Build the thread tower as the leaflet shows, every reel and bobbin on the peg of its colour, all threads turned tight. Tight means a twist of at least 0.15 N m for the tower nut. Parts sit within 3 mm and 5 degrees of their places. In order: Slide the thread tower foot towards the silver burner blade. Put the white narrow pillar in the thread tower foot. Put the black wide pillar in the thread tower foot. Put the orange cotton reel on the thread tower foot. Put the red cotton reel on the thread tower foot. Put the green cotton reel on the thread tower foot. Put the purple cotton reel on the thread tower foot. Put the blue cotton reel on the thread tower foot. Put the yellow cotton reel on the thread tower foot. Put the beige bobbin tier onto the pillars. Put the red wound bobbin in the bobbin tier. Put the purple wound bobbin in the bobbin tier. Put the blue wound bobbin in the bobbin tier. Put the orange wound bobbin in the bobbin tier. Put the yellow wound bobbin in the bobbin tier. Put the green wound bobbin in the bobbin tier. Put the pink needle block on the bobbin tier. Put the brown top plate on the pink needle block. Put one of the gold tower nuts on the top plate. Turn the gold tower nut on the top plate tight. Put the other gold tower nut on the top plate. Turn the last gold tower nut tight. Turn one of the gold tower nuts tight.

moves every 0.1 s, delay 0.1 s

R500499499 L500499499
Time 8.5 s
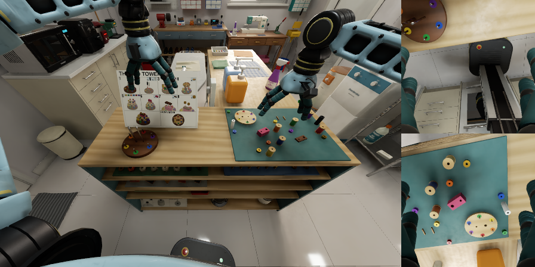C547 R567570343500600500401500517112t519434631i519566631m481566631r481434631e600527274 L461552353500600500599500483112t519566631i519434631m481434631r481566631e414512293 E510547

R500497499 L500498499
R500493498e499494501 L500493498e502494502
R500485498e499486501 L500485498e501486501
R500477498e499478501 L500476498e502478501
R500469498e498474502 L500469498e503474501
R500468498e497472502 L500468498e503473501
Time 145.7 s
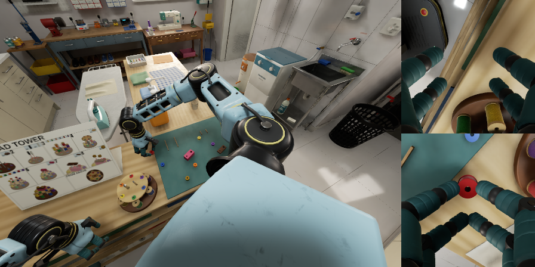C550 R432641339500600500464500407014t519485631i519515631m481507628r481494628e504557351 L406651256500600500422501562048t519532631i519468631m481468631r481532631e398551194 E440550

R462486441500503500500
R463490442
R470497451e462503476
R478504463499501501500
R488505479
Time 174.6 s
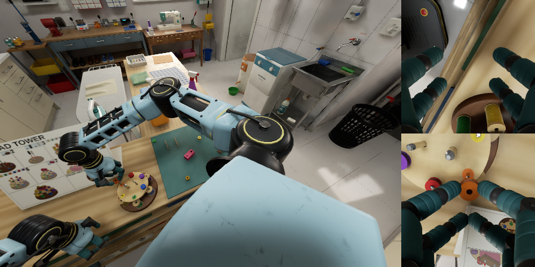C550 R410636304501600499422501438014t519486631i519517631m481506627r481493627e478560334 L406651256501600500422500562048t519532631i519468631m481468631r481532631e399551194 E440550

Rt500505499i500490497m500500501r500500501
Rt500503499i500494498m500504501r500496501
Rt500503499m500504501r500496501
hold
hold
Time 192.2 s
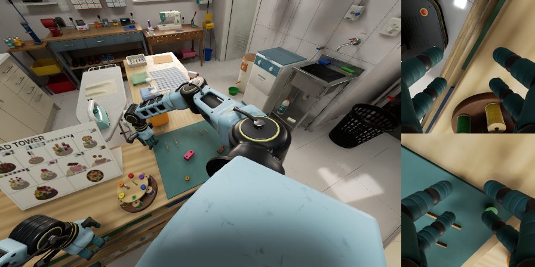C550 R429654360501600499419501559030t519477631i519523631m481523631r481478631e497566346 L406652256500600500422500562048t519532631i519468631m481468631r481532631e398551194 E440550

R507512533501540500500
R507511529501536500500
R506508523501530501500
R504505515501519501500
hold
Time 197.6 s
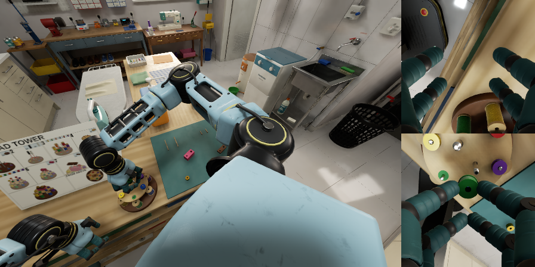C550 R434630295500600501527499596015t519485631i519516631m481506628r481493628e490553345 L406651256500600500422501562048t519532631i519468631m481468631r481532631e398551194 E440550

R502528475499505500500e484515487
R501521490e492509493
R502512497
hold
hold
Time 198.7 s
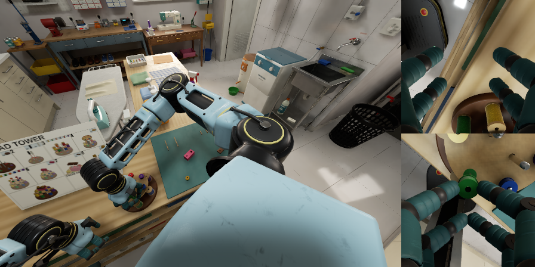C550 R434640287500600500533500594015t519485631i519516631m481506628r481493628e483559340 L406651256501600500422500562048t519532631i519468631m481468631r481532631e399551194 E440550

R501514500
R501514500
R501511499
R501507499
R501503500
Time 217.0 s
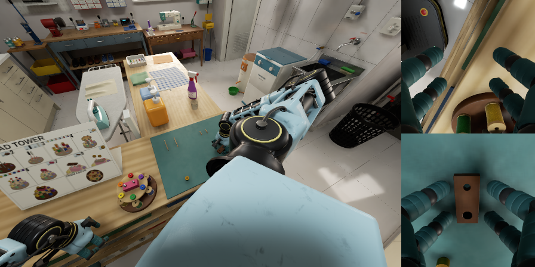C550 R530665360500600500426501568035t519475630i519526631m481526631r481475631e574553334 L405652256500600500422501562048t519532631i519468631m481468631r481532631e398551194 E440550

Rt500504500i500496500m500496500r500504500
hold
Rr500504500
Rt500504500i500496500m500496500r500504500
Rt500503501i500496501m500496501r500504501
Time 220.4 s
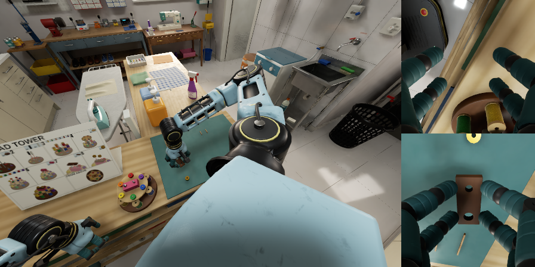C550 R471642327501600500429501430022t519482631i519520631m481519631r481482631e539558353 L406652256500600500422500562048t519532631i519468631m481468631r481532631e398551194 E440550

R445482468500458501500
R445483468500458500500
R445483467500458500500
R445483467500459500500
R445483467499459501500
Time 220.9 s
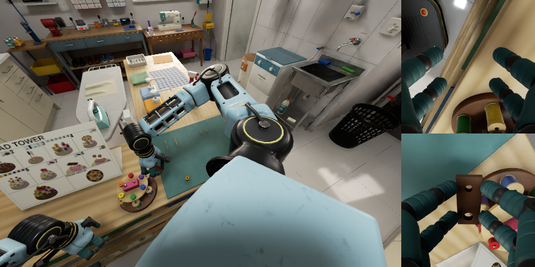C550 R449635314501600501480501402022t519482631i519520631m481519631r481482631e513558353 L406651256500600500422500562048t519532631i519468631m481468631r481532631e398551194 E440550

R445485467499459501500
R448489468499460501500e446497475
R457496474500466501500
R468503481500475501500
R482505489500486501500
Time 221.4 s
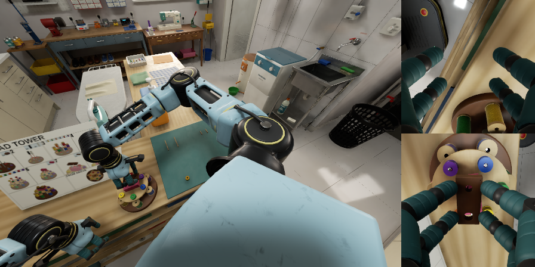C550 R428631302501600500534500406022t519482631i519520631m481519631r481482631e490557345 L406651256500600500422500562048t519532631i519468631m481468631r481532631e399551194 E440550

hold
R499501499500498501500
hold
R501500500500500501500
hold
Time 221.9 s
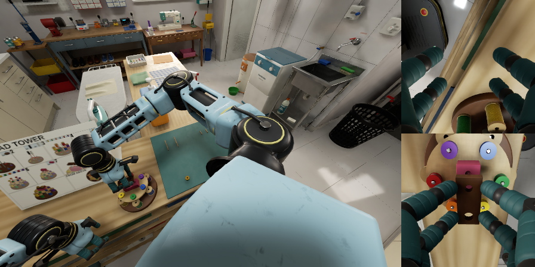C550 R424632300500600500543500410022t519482631i519520631m481519631r481482631e485558341 L406651256500600500422500562048t519532631i519468631m481468631r481532631e398551194 E440550

R501502500
R503505500
R503508501500500501500
R503510500
R502511500
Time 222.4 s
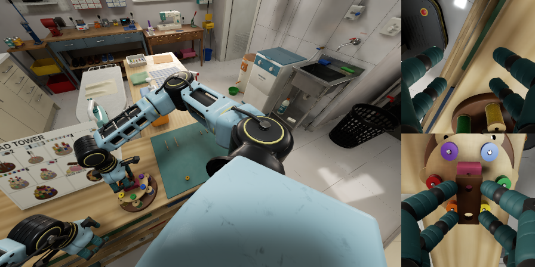C550 R425634300499600500543500409022t519482631i519520631m481519631r481482631e486558342 L406651256501600500422500562048t519532631i519468631m481468631r481532631e399551194 E440550

R502512500
R501512499
R501511499
R501509499
hold
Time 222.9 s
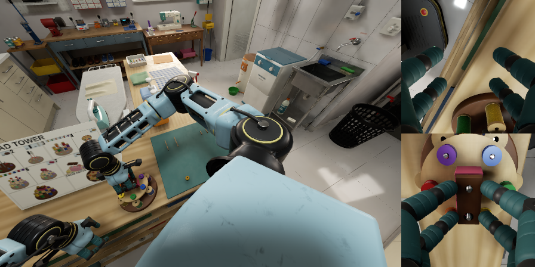C550 R425639300499600500543500410022t519482631i519520631m481519631r481482631e486561341 L406651256500600500422500562048t519532631i519468631m481468631r481532631e399551194 E440550

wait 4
R501500501
hold
hold
hold
Rt500502500i500496499m500496499r500504499
Rt500500501i500501500m500501500r500501500
Rt500498500i500502500m500502500r500498500
Rt500496500i500504500m500504500r500495500
Rt500494500i500505500m500505500r500493500
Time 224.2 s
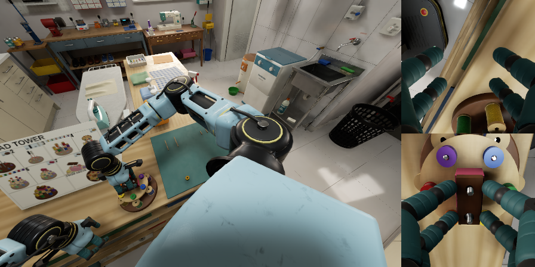C550 R425640301499600500542500409024t519481631i519522631m481521631r481481631e486561341 L406651256501600500422500562048t519532631i519468631m481468631r481532631e398551194 E440550

R502498500
R502488499i500501500m500502500r500497500
R505477500t500501500i500498500m500498500r500502500
R518470503t500505499i500492498m500493498r500508498
R535473507t500501500i500499500m500499500r500501500
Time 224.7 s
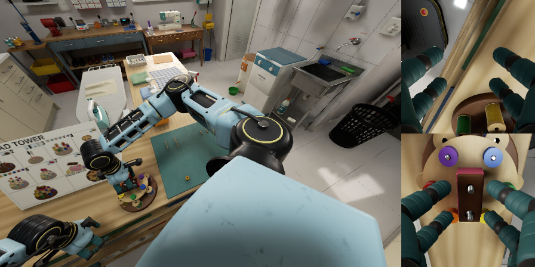C550 R425637301499600500543501409033t519476631i519526631m481525631r481475631e487560342 L406651256501600500422501562048t519532631i519468631m481468631r481532631e399551194 E440550

R550490511i500499500m500499500r500501500e539491522
R559511513r500498500e544497521
R562528514r500499500e546504518
R562537514e546510514 L501499502501500500500t500506500i500494500m500494500r500506500
R561540513 L501497512505499496500
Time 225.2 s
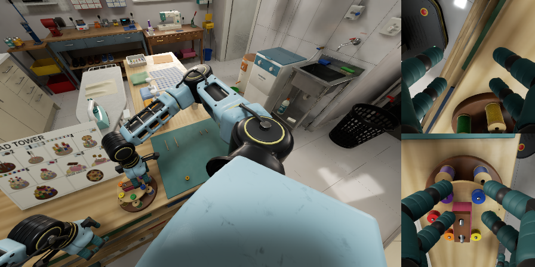C550 R443635305498600500543501410029t519477631i519523631m481523631r481478631e502557350 L406651256501600500422500562048t519532631i519468631m481468631r481532631e398551194 E440550

R561541512500499499500 L502494524510498493500
R561541512 L503491534514498490500m500497500
R559539512 L503490539516498488500
R551533510 L503490540517498488500
R540525508 L503491538516497489500
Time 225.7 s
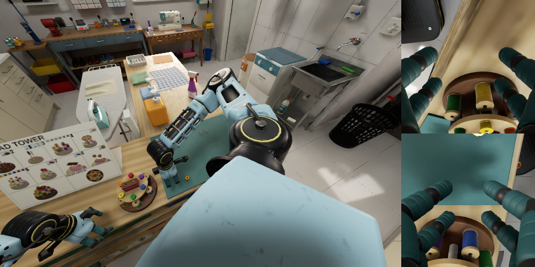C550 R467652311499600500543500410029t519477631i519523631m481523631r481477631e522562354 L407649266510599513420500561060t519538631i519462631m481463631r481537631e398554194 E440550

R525516504 L502493526512498492500
L501496514
hold
hold
hold
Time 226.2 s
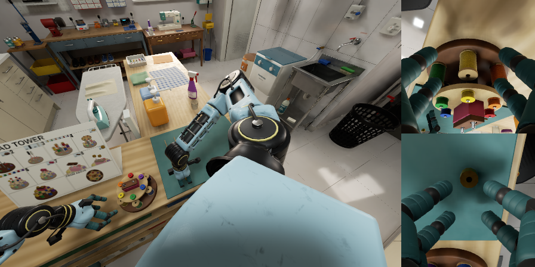C550 R478659313499600500543500410029t519477631i519523631m481523631r481477631e530563353 L407647276520594527419500559060t519538631i519462631m481462631r481537631e398559194 E440550

hold
hold
hold
R500499499 L502499499
hold
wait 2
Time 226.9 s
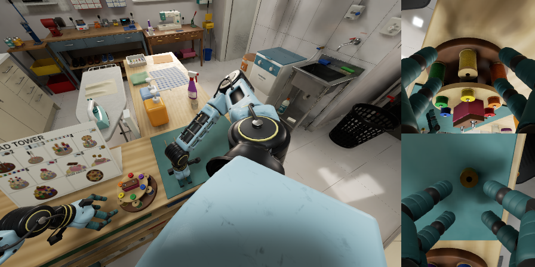C550 R478658313499600500543500410029t519477631i519523631m481523631r481477631e530563353 L407646277520594527419500559060t519538631i519462631m481462631r481537631e398559194 E440550

L503511502
L505523505
L507534507
R500500499 L508537509
L508533509
L507527508
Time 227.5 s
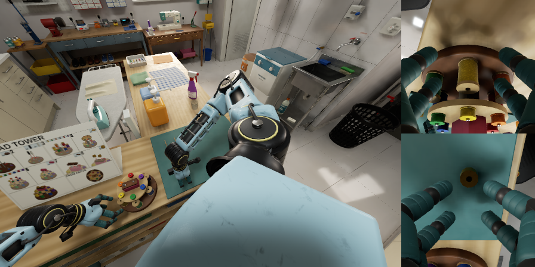C550 R478658313499600500543500410029t519477631i519523631m481523631r481477631e530563353 L409656279520594527419500559060t519538631i519462631m481462631r481538631e400564198 E440550

R501505498500500499500 L506520505
R501511498 L504514503
R501515498 L502510500
R501515498 L501507499
R500510499 L501506499
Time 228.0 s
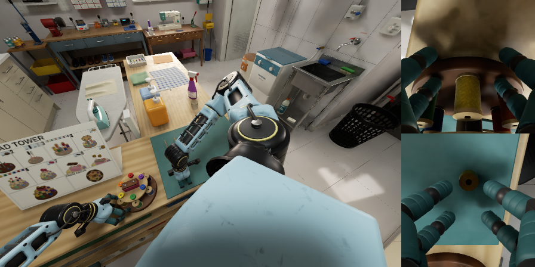C550 R478661313500600500543500410029t519477631i519523631m481523631r481477631e528565353 L411664282520594527419500559060t519538631i519462631m481462631r481537631e402570202 E440550

R500506499 L501506499500500500500
hold
Rt500505500i500495500m500495500r500505500 Lr500501501
hold
R500499500t500505500i500495500m500495500 Lm500500501
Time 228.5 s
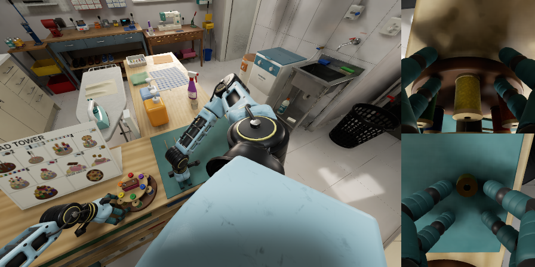C550 R477664313500600500543500410028t519478631i519522631m481522631r481478631e526566353 L410664282520594528419500559060t519538631i519462631m481462631r481537631e402571203 E440550

Rt500505500i500495500m500495500r500505500 Lr500502501
Rt500502500i500498500m500498500r500502500
Rt500505498i500493498m500493498r500507498
Rt500507497i500488495m500490496r500510496
Rt500508497i500486495m500489496r500511496 Lr500503501
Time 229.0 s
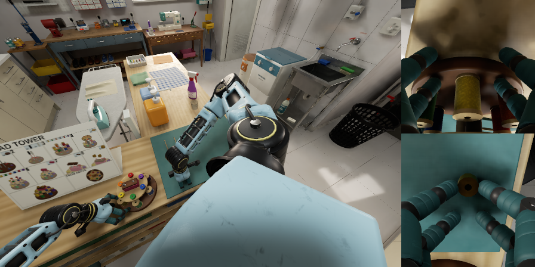C550 R477664313500600500543500410017t519484631i519517631m481515631r481484631e526566353 L410664282520594529419500559060t519538631i519462631m481462631r481537631e402571203 E440550

Rt500508498i500486495m500491497r500509497
Rt500508497 Lm500500502
hold
hold
Lm500500501r500503501
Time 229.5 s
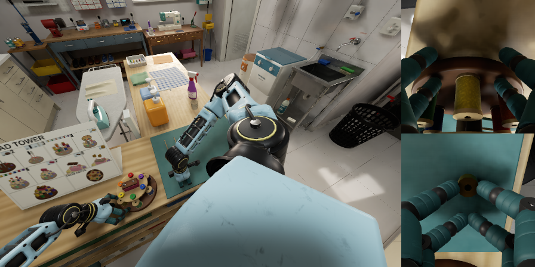C550 R477664313500600500543500410015t519485631i519516631m481506628r481493628e526566353 L410664282521594529419500559060t519538631i519462631m481462631r481537631e402571203 E440550

hold
R500500500 Lr500504501
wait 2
R497491500500499500500 Lr500504500
R492481498500496500500
R479470493500490500500
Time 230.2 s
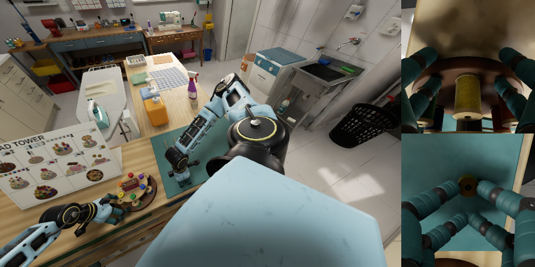C550 R477663314500600500544500410015t519485630i519516631m481506628r481493628e526566354 L410664282521594529419500559060t519538631i519462631m481462631r481537631e402571203 E440550

R465464487500482500500
R453462483500477500500e457488499
R447462482500474500500 Lm500499500r500504500
R445463481500473500500
R444463481500472500500
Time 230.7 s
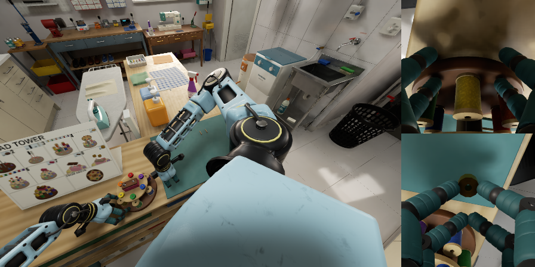C550 R461649308500600500566500425015t519485630i519516631m481506628r481493628e515562354 L411664282521594528419500559060t519538631i519462631m481462631r481537631e402571203 E440550

R444464480500472500500
R444464480500472500500 Lr500505501
R444465480500472500500
R444466481500472500500
R443472480500471500500 Lm500499501
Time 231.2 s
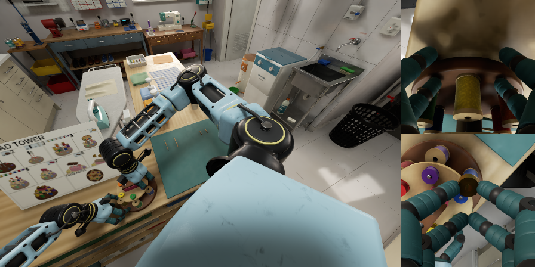C550 R438634300501600501590500457015t519485630i519516631m481506628r481493628e495556348 L411664282521594529419500559060t519538631i519462631m481462631r481538631e402571203 E440550

R444480480499472501500e458493472 Lr500505501
R456496484499478501500
R471510490500485501500
R486513496
Lm500499501r500506501
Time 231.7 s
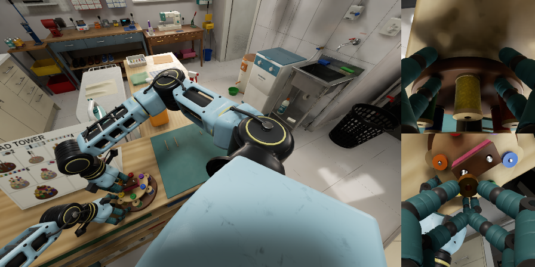C550 R420630294501600500599499488015t519485630i519516631m481506628r481493628e480555338 L411664282521594529419500559060t519538631i519462631m481462631r481537631e403571203 E440550

hold
hold
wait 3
R501501501
hold
hold
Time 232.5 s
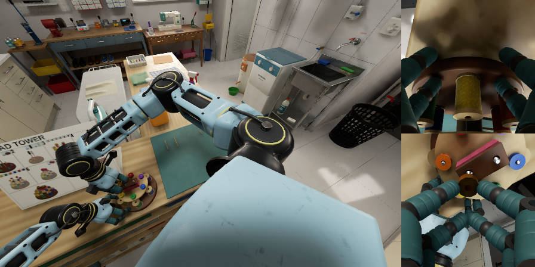C550 R419632294500600501599500489015t519485630i519516631m481506628r481493628e478556337 L411664282521594529419500559060t519538631i519462631m481462631r481538631e402571203 E440550

Lr500506500
Lm500498501
hold
Lr500507500
hold
R500504500499500500500
R501507500
R501510500
R501510500
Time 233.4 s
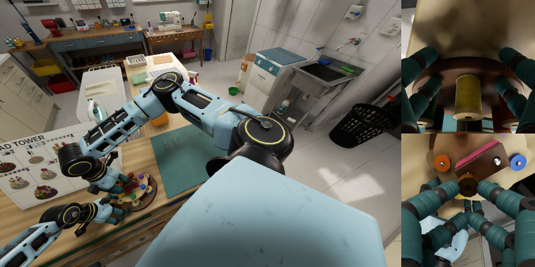C550 R419633294500600500599500489015t519485630i519516631m481506628r481493628e479556337 L411664282521594528419500559060t519538631i519462631m481463631r481538631e402571203 E440550

R500509500
R500508500 Lm500497501r500507501
hold
hold
hold
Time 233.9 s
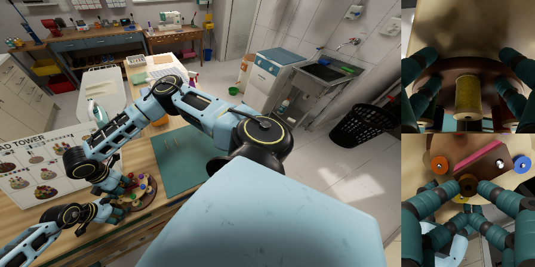C550 R419636294500600500599500489015t519485630i519516631m481506628r481493628e478558337 L411664282521594529419500559060t519538631i519462631m481462631r481538631e402571203 E440550

hold
R498500501500516500500t499507498m500498499r500502499
R495500502500532500500t499506498i500488495m500499499r500501499
R493500504500550500500i500489496r500501500e497501497 Lr500507500
R491501505500561500500t500506498m500500499r500501500e496501496 Lm500496501
R492501507500567501500e498501498
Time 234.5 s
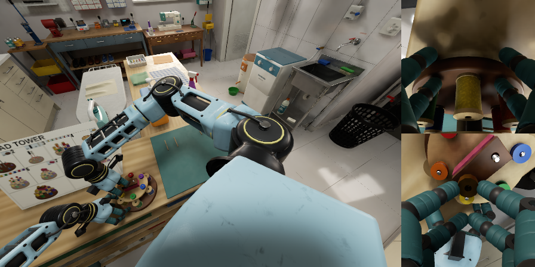C550 R418636294500600500592500462015t518485631i519516631m481507628r481493628e478559336 L411664282521594529419500559060t519538631i519462631m481462631r481538631e402571203 E440550

R493501509500569500500m500499500e498503498
R495500510500570500500e500502500
R497500511500570500500
R499500512500571500500
R501500512500571500500
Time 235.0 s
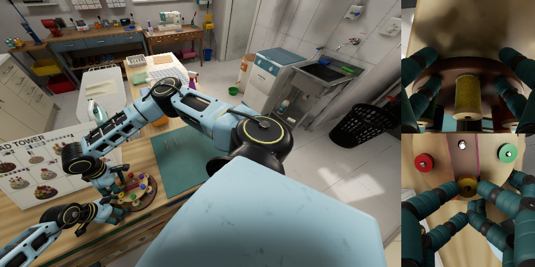C550 R415636297500600500521500402015t518484631i519516631m481507628r481493628e478559336 L411664282521594529419500559060t519538631i519462631m481462631r481538631e403571203 E440550

R504500511500571500500 Lr500508500
R506501510500570500500e507501506
R508501509500570500500e507500506
R509500507500570500500e507500506
R510500505500571500500t501506499i499490497m500500499r500500499e508502506 Lm500496500
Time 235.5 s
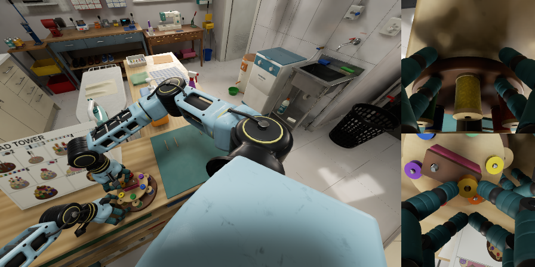C550 R417636302500600500429500429015t518484631i519516631m481507628r481493628e481561338 L411664282521594528419500559060t519538631i519462631m481462631r481538631e402571203 E440550

R511501503500570500500e508503506
R510501501500564500500i499491497m500501500
R508501499500552500500t500504498i499493497m500500501r500500501
R502501499500516500500t500501499i500498499m500500501r500500501
R496501500500477500500t500499500i500501500m500501500r500499500
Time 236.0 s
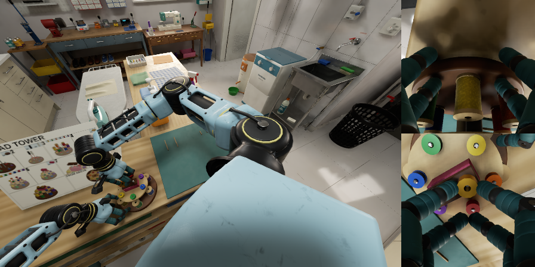C550 R420636303500600500401500515015t519484631i519515631m481508628r481492628e484561341 L411664282521594528419500559060t519538631i519462631m481462631r481538631e402571203 E440550

R491500499500446500500t500497500i500503500m500503500r500497500e493497495 Lm500495501
R488500498500431500500t500496500i500504500m500504500r500496500e489496492
R488499496500425500500t500497500i500503500m500503500e489494492 Lr500508501
R490500494500424500500i500501500
R492500492500423500500t500501500m500504501r500496501
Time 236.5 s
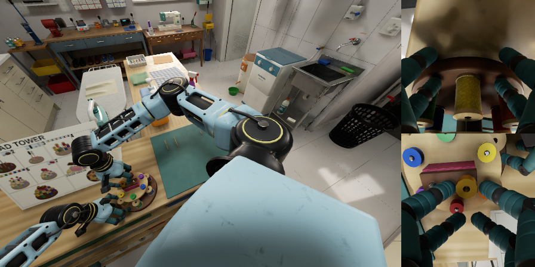C550 R417637303500600500411500455023t519480631i519519631m481511628r481489628e482561339 L411664282521594529419500559060t519538631i519462631m481462631r481538631e403571203 E440550

R494500490500423500500t500501500m500506502r500494502
R496500488500423500500m500506502r500494502e492497493
R498500488500424501500m500505502r500495502e494496495 Lr500509500
R501500488500424501500e495496496 Lm500495501
R504499488500424500500m500502501r500498501e498497498
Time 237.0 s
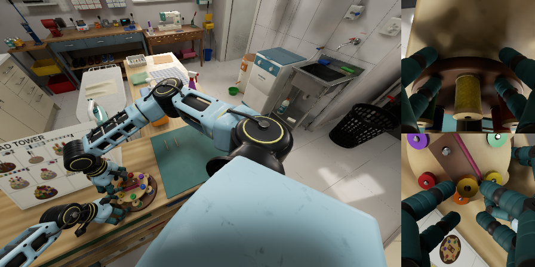C550 R415637299500600500498500400023t519480631i519519631m481517630r481483630e478560336 L411664282520594529419500559060t519538631i519462631m481462631r481538631e402571203 E440550

R507499489500423500500e497497498
R509500491500423500500m500501500r500499500e499496500
R510500494500425500500
R510500497500432500500t500505500i500496500m500496500r500504500
R508499499500452500500
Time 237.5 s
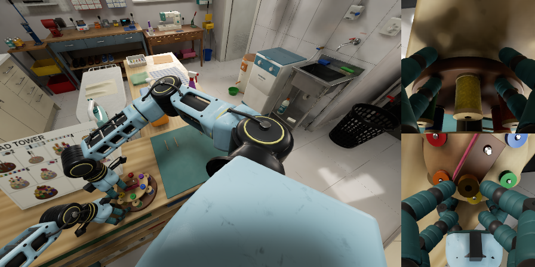C550 R418636294500600500587500451023t519480631i519519631m481519631r481481631e478558336 L411664282521594529419500559060t519538631i519462631m481462631r481538631e402571203 E440550

R504500500500477500500t500501500i500499500m500499500r500501500
R498500501500512500500t500504498i500492497m500493497r500508497 Lr500509500
R493500501500540500500t500510495i500484493m500485493r500515493
R491500503500561500500t500512495i500481492m500482492r500518492e495502495
R490500506500571500500t500511495i500480491m500486493r500514493e496501496 Lm500494501
